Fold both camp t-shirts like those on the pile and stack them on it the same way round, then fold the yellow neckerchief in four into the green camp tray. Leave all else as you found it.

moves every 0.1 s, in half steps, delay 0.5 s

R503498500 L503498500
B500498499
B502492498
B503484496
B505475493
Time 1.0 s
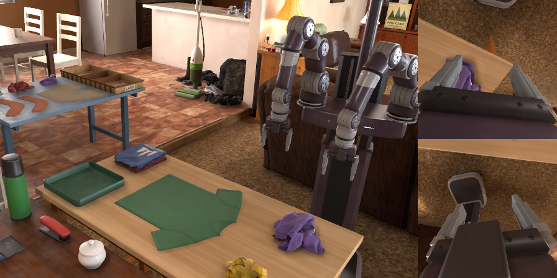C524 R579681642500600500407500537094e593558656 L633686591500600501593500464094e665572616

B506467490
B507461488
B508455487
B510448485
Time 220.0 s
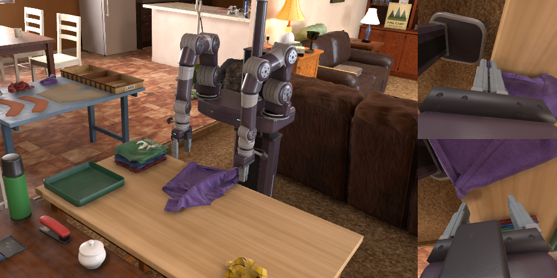C524 R476708666500600500441499419078e486585686 L549726645500600500442500419007e553599649

R520510427
R521514429
R521516436
R515510461
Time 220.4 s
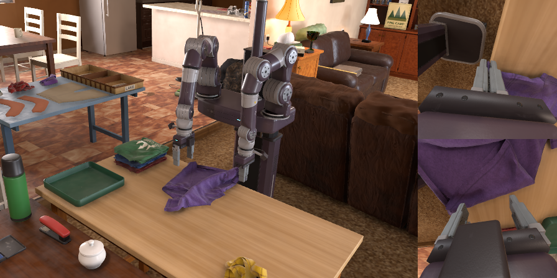C524 R481705642499600500441500419084e491590675 L549726645500600500442500419007e554599649

hold
R501500502
hold
hold
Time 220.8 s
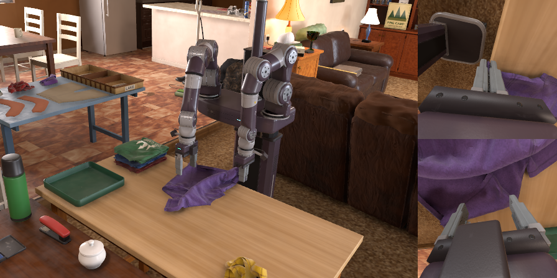C524 R485708628500600500441500419084e494595669 L549726645500600500442500419007e554599649

R498522507500500500485
R497546510500500500470
R499550511
R500542510499500498497
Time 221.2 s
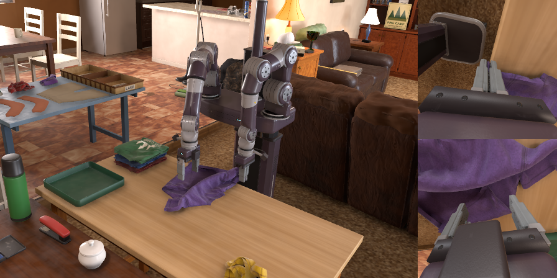C524 R487709623500600500441500419084e495598666 L549726645500600500442500419007e553599649

R500536507
R500532503
R501526502
R501522502
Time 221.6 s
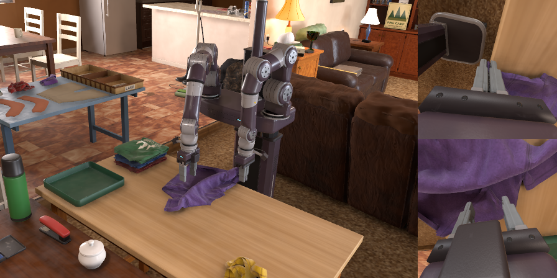C524 R486714624500600500441500419054e494602665 L549726645500600500442500419007e553599649

R501520502
R501514502
R501506502
R500500503500500500497
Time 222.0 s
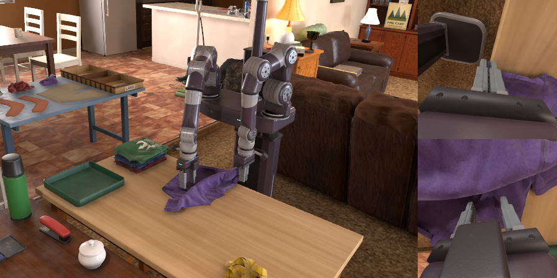C524 R486723625501600500441500419051e493609663 L549726645500600500442500419007e553599649

hold
hold
hold
hold
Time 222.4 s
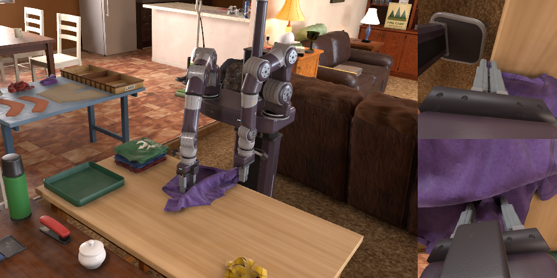C524 R486728625501600500441500419051e493613662 L549726645500600500442500419007e553599649

hold
hold
R500500500
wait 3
R500498500500500500490
R500498500500500500490
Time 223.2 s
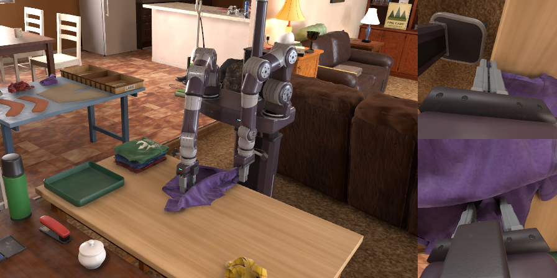C524 R486728625501600500441500419048e493613662 L549726645500600500442500419007e553599649

R500498503
hold
hold
R501498502500500500490
R501498502500500500490
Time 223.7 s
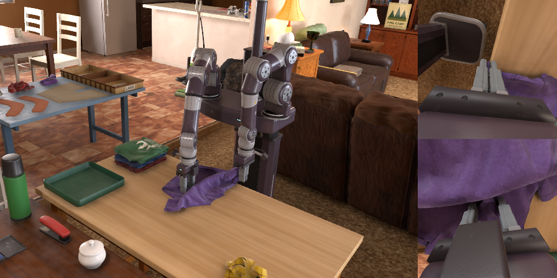C524 R486728624501600500441500419038e493613662 L549726645500600500442500419007e553599649

hold
R500500500498500501490
R500498500498500501490
R500498503
hold
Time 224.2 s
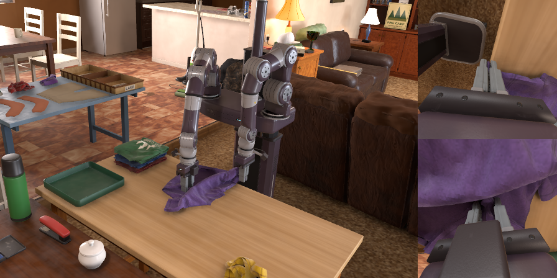C524 R486728624501600500441501419028e493613662 L549726645500600500442500419007e553599649

hold
R501498502500500500491
hold
hold
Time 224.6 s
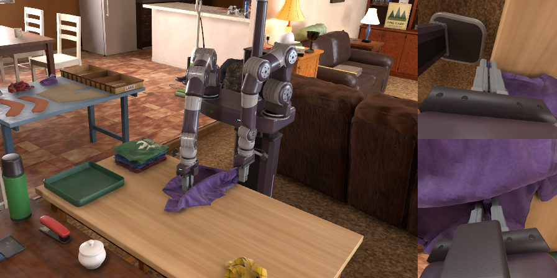C524 R486728624500600500441500419018e493613662 L549726645500600500442500419007e553599649

hold
R501500502500500500495
hold
hold
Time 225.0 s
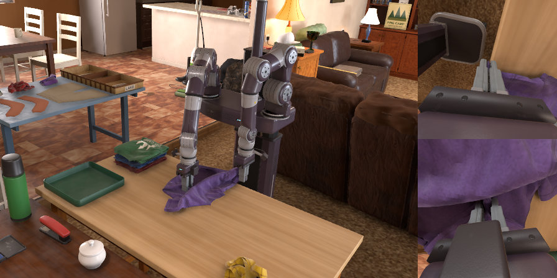C524 R486728624500600500441500419010e493613662 L549726645500600500442500419007e553599649

hold
hold
hold
R498484501
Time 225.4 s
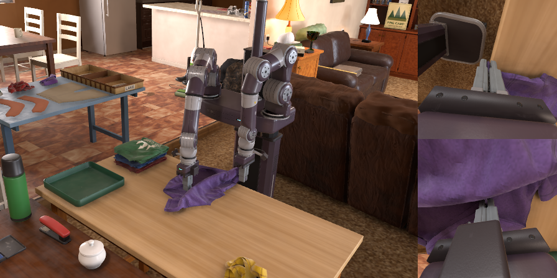C524 R486728624500600500441500419004e493613662 L549726645500600500442500419007e553599649

R496472501500502500500
R494468502
R492466503
R490466503
R487466503
R478464504498500501500
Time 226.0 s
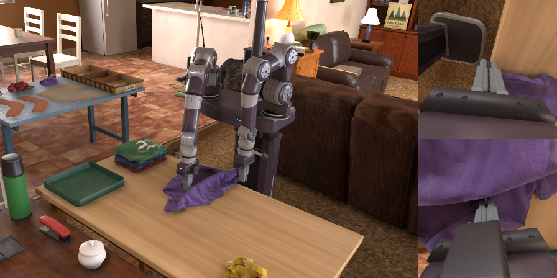C524 R486726624500600500441500419004e493612662 L549726645500600500442500419007e553599649

R468460504
R456458506498500501500
R446458509497500502500
R440460508498500504500
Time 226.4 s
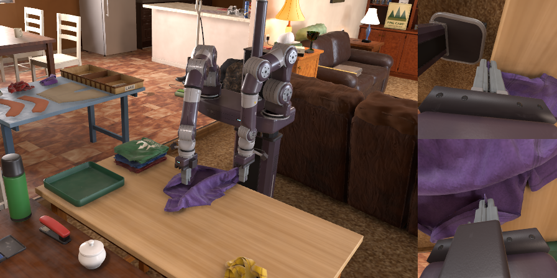C524 R484719625500600500441500419004e493606664 L549726645500600500442500419007e553599649

R440466508498500504500
R442478504498500504500
R444490500497500502500
R445502497495500504500
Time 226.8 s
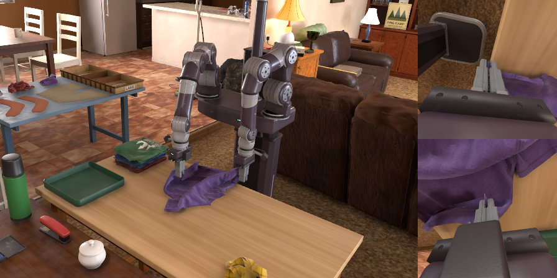C524 R476710625500600498441498419004e489600667 L549726645500600500442500419007e553599649

R446512496494502505500
R447518493495502506500
R447524493496500505500
R450528491495500504500
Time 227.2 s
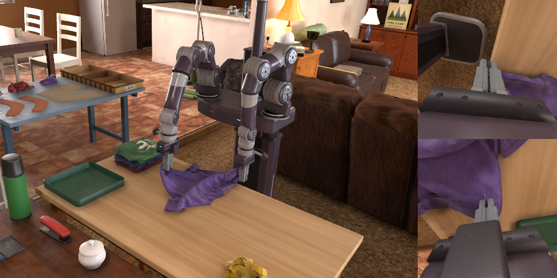C524 R463705626498600496441495419004e483596670 L549726645500600500442500419007e553599649

R453528491494500505500
R461526492494500505500
R467524493495500504500
R472524494495500504500
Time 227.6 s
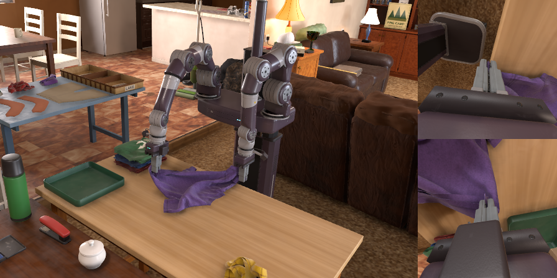C524 R450708625495600493441491420004e476599670 L549726645500600500442500419007e553599649

R475524494
R478522494498500504500
R481522495498500504500
R485524497495500504500
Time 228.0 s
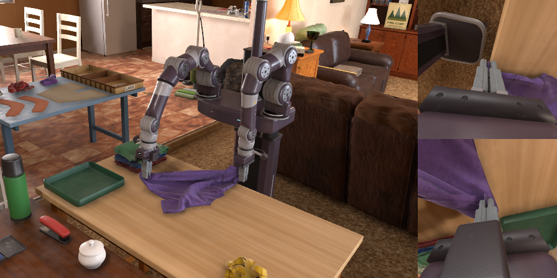C524 R441714622493599490441487420004e471607669 L549726645500600500442500419007e553599649

R489522496
R493512498
hold
hold
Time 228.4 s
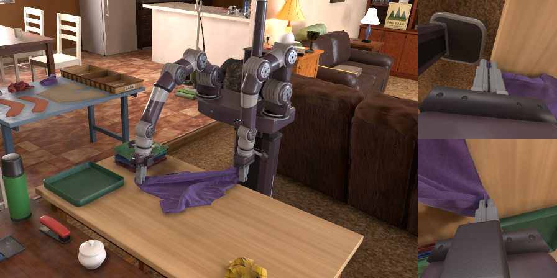C524 R435720621491599488441485421004e467613669 L549726645500600500442500419007e553599649

hold
hold
hold
L483500498e481502495
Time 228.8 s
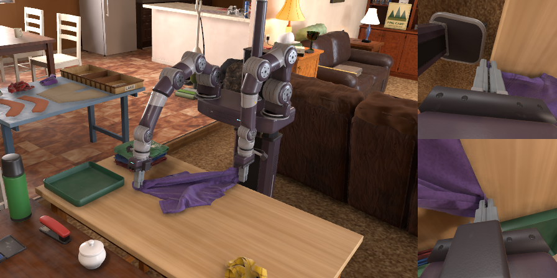C524 R433724620490599486441483421004e466618668 L549726645500600500442500419007e553599649

L464502492498502501500e465502491
L464502490e470502493
L474500492498500501511e478502494
L488498497
L498498497500500500518
hold
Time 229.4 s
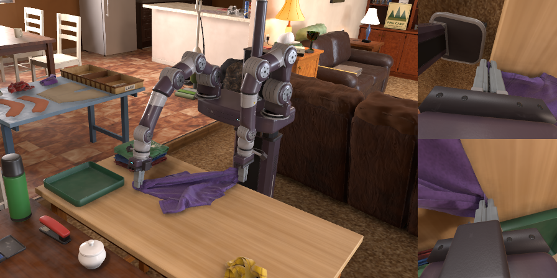C524 R433724620490599486441483421004e466618668 L546726645500600500442500419007e550599648

L500494497500500500508
L501482494498498501500
L503466490498494501507
L505446486500492500500
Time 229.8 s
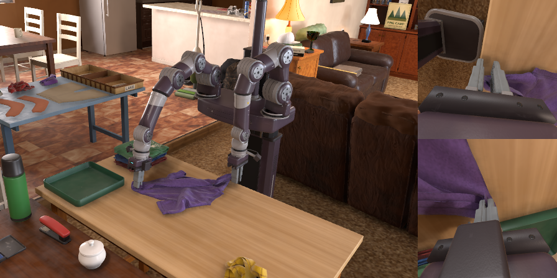C524 R433724620490599486441483421004e466618668 L541727643500600500441500419018e547600647

L504430482500492500506
L500436477500490500500
L490450475502486499503
L476464465500478497500
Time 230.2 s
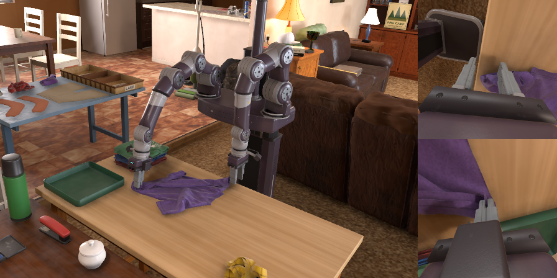C524 R433724620490599486441483421004e466618668 L541724642500600500442499418051e548596647

L465474454499474498500
L467482460500478500500
L474488470500486500500
L478492474500490500500
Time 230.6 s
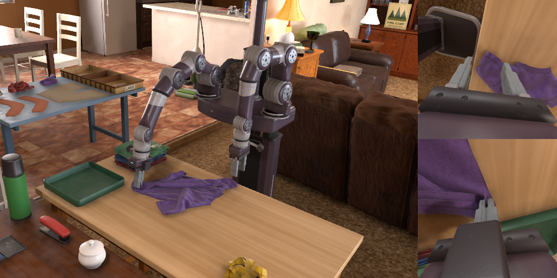C524 R433724620490599486441483421004e466618668 L541712638499600499447499415057e553586648

L478492474500490500503
L478492474500488500500
L472492466498486501503
L454492447498480501500
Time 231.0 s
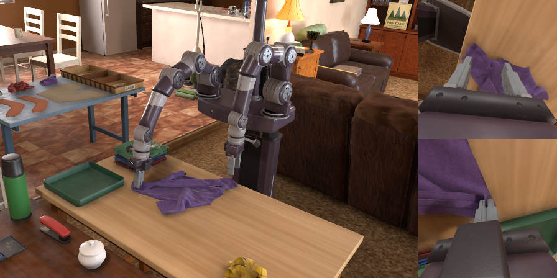C524 R433724620490599486441483421004e466618668 L535706629500600500462500408060e553583646

L440490432500472500500
L440494435500470500500
L443498443498468501500
L443504453498468501500
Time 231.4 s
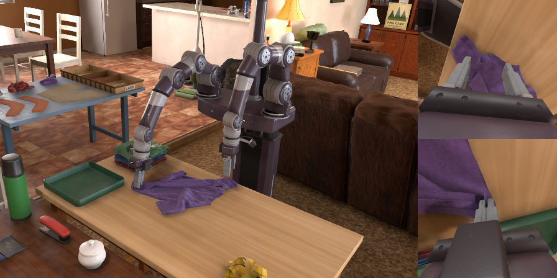C524 R433724620490599486441483421004e466618668 L530704623500600500470500405063e551584644

L444510460498468501500
L442516467498468501500
L438520469498466501500
L439526474498466501500
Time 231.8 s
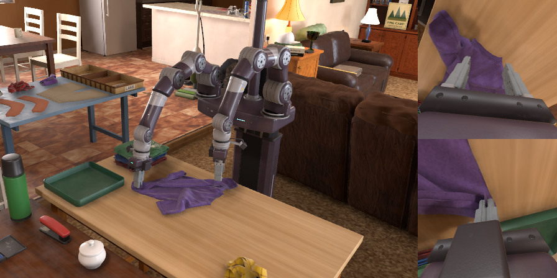C524 R433724620490599486441483421004e466618668 L518703610500600501488501401064e546588637

L450524481498472501500
L474512492
L494502499
hold
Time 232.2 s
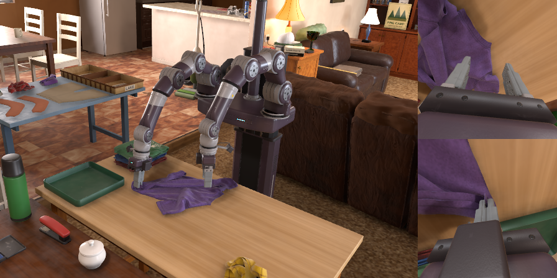C524 R433724620490599486441483421004e466618668 L504706599501600501516500401064e536598631

hold
hold
hold
hold
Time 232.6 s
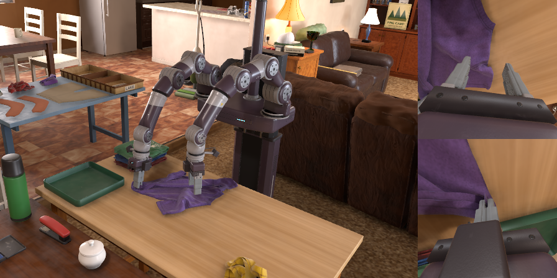C524 R433724620490599486441483421004e466618668 L495710595501600501532500405064e532604629

hold
hold
hold
hold
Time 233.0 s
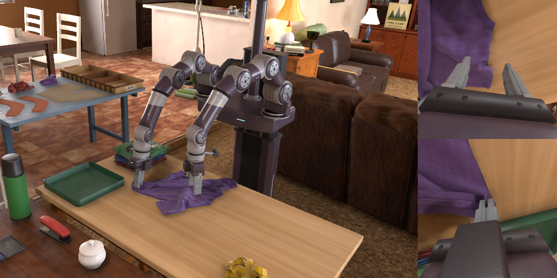C524 R433724620490599486441483421004e466618668 L495710595500600500532500405064e532604629

L492520506498498501493
L483544511500498503484
L484550512
L487544510
L493538508
L498532504
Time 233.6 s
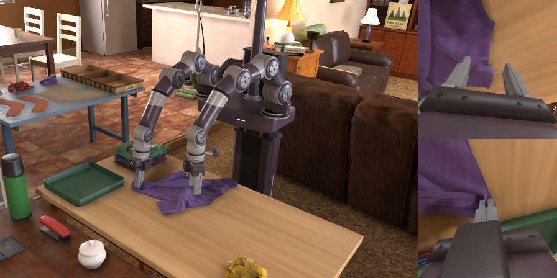C524 R433724620490599486441483421004e466618668 L495711595500600500532500405062e532604629

L500528500
L501526502
L501520502
L501516502
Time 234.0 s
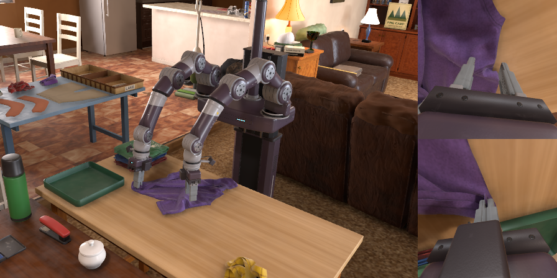C524 R433724620490599486441483421004e466618668 L492722597500600500533500405048e529612628

hold
hold
L501498502
hold
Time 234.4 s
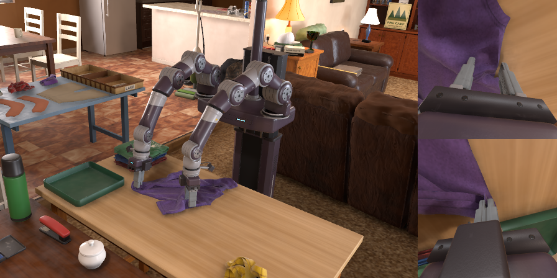C524 R433724620490599486441483421004e466618668 L491729598500600500533500405048e528619628

hold
hold
L501498502500500500491
hold
hold
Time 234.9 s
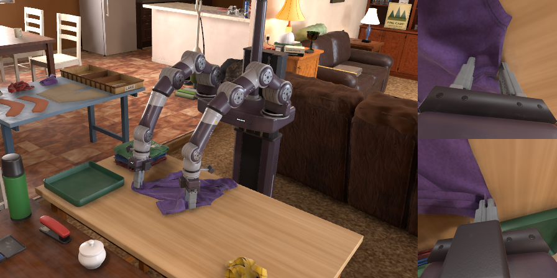C524 R433724620490599486441483421004e466618668 L491730598499600500533500405048e528620628

hold
L501498502500500500490
L501498502500500500490
hold
hold
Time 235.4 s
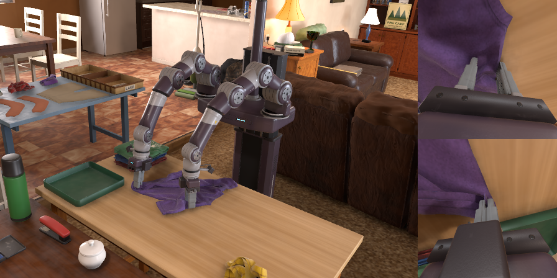C524 R433724620490599486441483421004e466618668 L491730598499600500533500405039e527620628

L503498500500500500492
hold
hold
hold
L501498502500500500493
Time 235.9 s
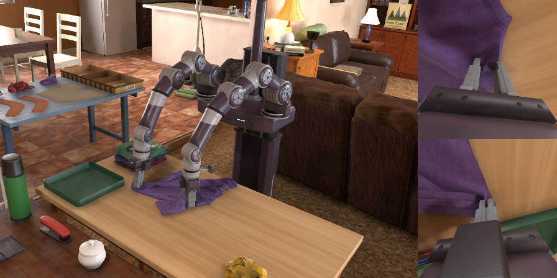C524 R433724620490599486441483421004e466618668 L491730598499600500533500405029e527620628

hold
hold
hold
L501498502500500500493
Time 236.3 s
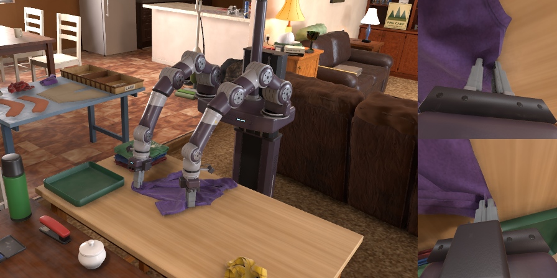C524 R433724620490599486441483421004e466618668 L491730598500600500533500405021e527620627

L501498502500500500493
L501498502498500501504
hold
L501498502500500500495
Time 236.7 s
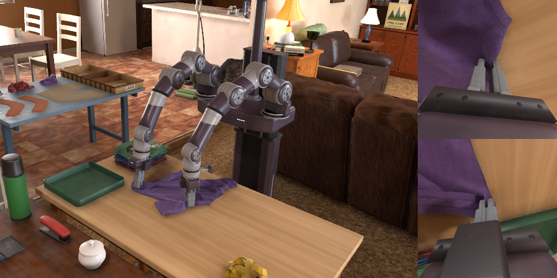C524 R433724620490599486441483421004e466618668 L491730598500600500533500405014e527620627

hold
hold
hold
hold
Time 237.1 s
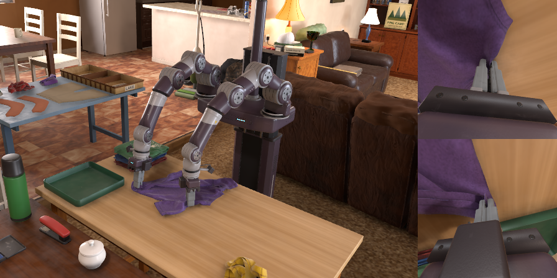C524 R433724620490599486441483421004e466618668 L491730598499600500533500405008e527620628

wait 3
R504488505499514498500 L504486499498506501500
R508478507495530496500 L506474498497510502500
R509474508495536496500 L509470498496512501500
R509474508496534495500 L509470498496514501500
R509474508498534494500 L509470498497514500500
R507474510498536494500 L509468498498514501500
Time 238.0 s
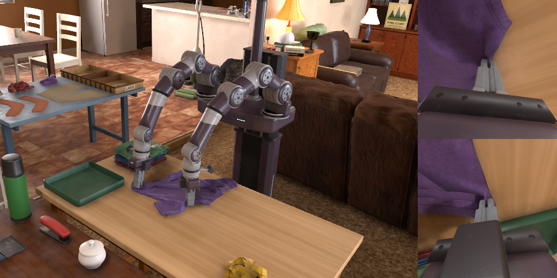C524 R433724620490599486441483421004e466618668 L491730598499600500533500405004e527620628

R507474510496536495500 L510468500497514502500
R509472511496534495500 L511468501496514501500
R510470510496534495500 L512466499496514501500
R509470511495536494500 L512466499496514501500
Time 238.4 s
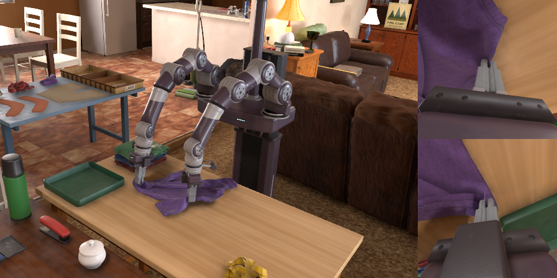C524 R434719621489598485424482438004e467612669 L492724597498600497524498403004e529614628

R509470511494534495500 L513466497494514502500
R509468511494534495500 L516464498494514502500
R509466511494534495500 L520462500493514500500
R510466513494534495500 L520462500493514500500
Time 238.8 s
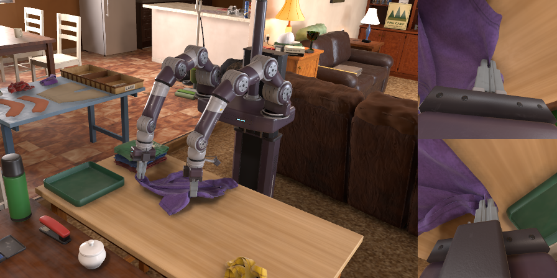C524 R436714623489598486409484461004e468607671 L494717596496600495514495401004e532607630

R510466513494536495500 L520462500496514501500
R510466513494536495500 L520462500494514502500
R510466513494534495500 L520462500493514500500
R509464515495534496500 L521462501493514500500
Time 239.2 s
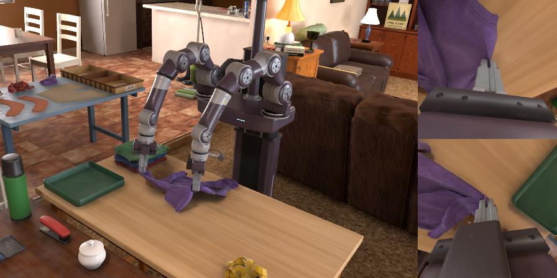C524 R437707625489598484402487487004e470600674 L497710596494599491503491400004e535600632

R509464515495534496500 L521462501494514502500
R508466514494534495500 L521462501494514502500
R508466514494534495500 L521464501493514500500
R508466514492534496500 L518466501493514500500
